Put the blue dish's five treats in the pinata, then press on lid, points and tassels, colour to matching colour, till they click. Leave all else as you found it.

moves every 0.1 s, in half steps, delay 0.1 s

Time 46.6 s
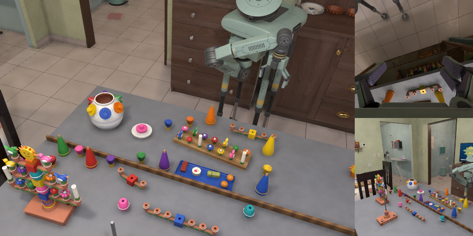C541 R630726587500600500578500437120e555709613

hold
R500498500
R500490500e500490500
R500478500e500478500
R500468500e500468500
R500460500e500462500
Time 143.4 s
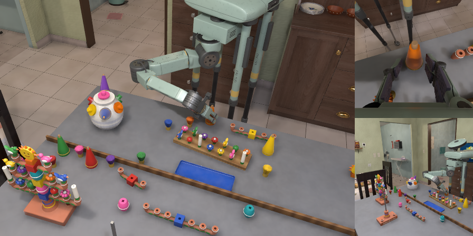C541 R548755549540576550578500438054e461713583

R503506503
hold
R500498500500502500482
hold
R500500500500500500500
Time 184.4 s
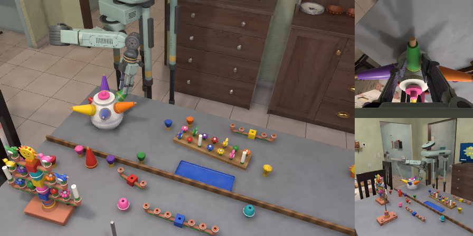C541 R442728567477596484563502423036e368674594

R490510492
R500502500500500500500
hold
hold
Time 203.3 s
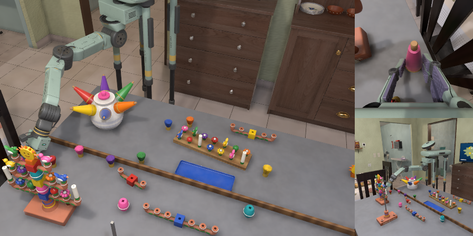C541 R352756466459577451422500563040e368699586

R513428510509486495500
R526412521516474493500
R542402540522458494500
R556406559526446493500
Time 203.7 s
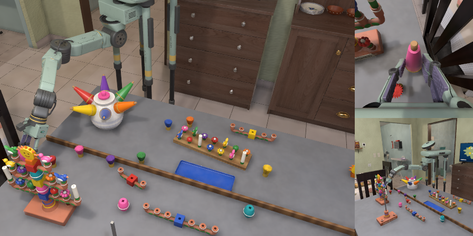C541 R356740469469582452414498551040e366691588

R565414575526440495500
R569422585521440495500
R572432591517440496500
R574438596514440497500
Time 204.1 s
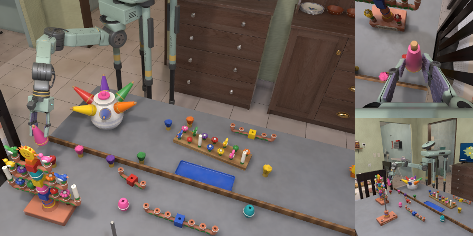C541 R370722486491590456401495511040e358681598

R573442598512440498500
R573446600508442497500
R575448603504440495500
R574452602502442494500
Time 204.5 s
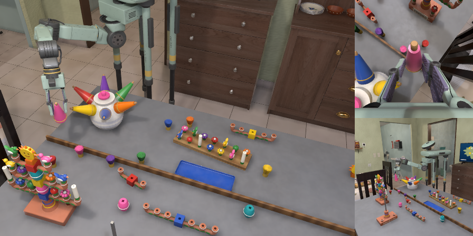C541 R386709507510592462405496468040e350675611

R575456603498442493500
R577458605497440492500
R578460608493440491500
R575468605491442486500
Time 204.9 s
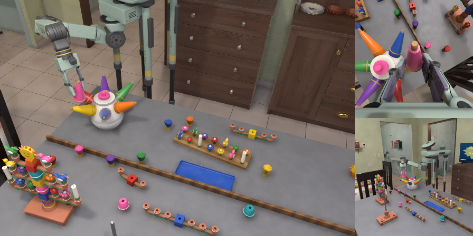C541 R402700529528590467427498431039e343676621

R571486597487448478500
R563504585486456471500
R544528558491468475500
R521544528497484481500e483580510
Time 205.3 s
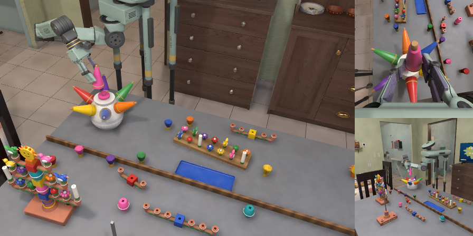C541 R416698548552580472455498411039e336688628

R509546510500494489500
R503536503500498496500
R502518501
hold
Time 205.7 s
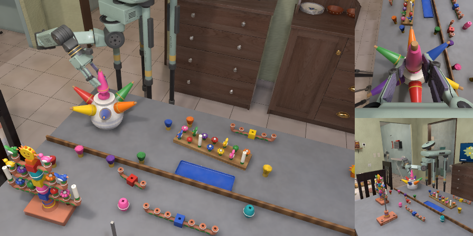C541 R418706551559577474460501409039e333700630

R500502500
hold
R500500500
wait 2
R500502500
R498506499497500501500
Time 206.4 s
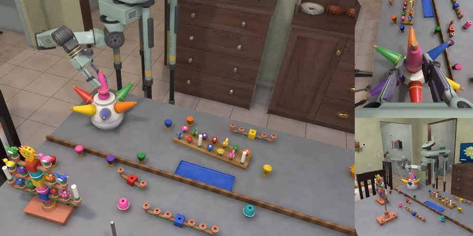C541 R418707550559577474460500409040e333701630

R497510501
R499512502
R500510500
R501508498
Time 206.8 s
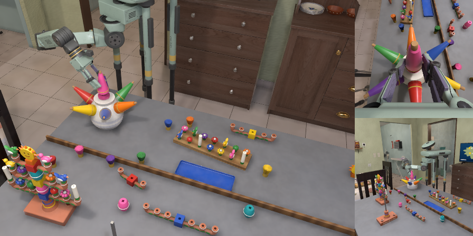C541 R417708551558577474460499409040e333702631

R500508500
R500508500
R500508500
R500508500
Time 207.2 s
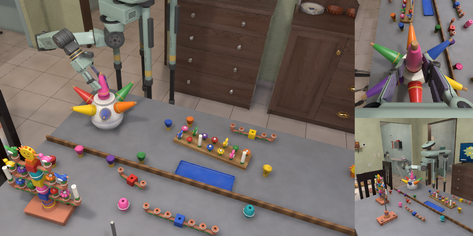C541 R418710551558577474460499409040e333703631

R500510500
R500512500
R500512500
R500512500
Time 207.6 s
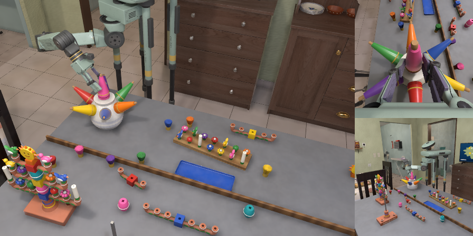C541 R418712550559577474460499409040e332704632

R500512500
R500516500
R500520500
R501524498
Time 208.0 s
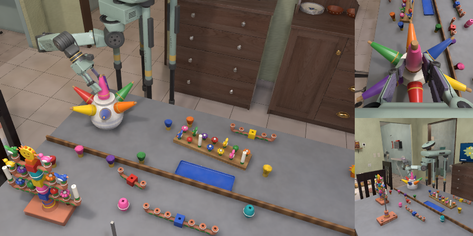C541 R417713551559576473459499409040e332706633

R501528498
R501502498502500501500
hold
hold
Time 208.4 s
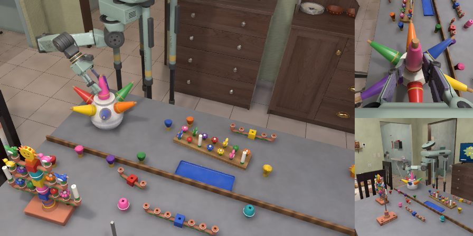C541 R417714551560575472460499409040e332707633

hold
hold
hold
R501496498501500503500
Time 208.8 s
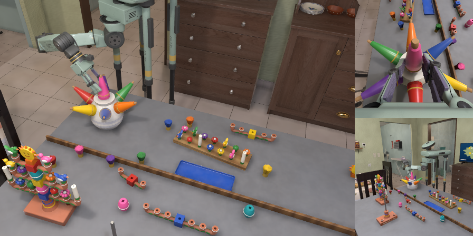C541 R417714551559576473460499408040e332706633

hold
hold
R500496500
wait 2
R500500500500500500500
hold
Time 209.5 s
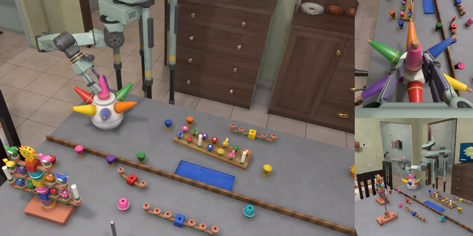C541 R417714551558577474460499408040e332705632

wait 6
R500500500500500500513
R500498500
R500498500501500498500
hold
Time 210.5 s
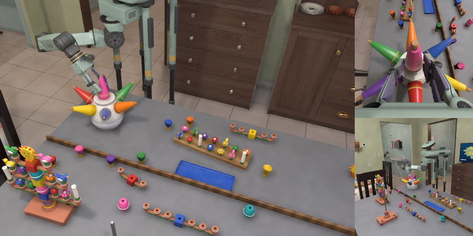C541 R417713551558577474460499408048e332704632

hold
hold
hold
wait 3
R490486505500500500504
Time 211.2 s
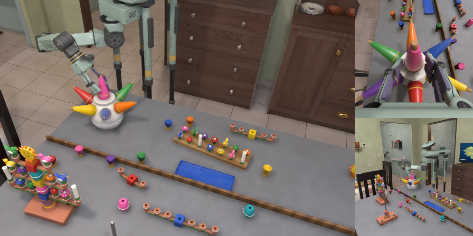C541 R417713551559577474460499408053e332705632

R476466512
R464444520503502503500
R465430529508506507495
R493420545520520521500
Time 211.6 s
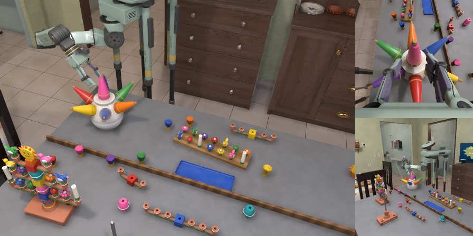C541 R412705554557578474459500409057e332702635

R529422557532534532500
R577452556532546534500e552344482
R606494546522550530500e557400447
R619522536512550524500e561448410
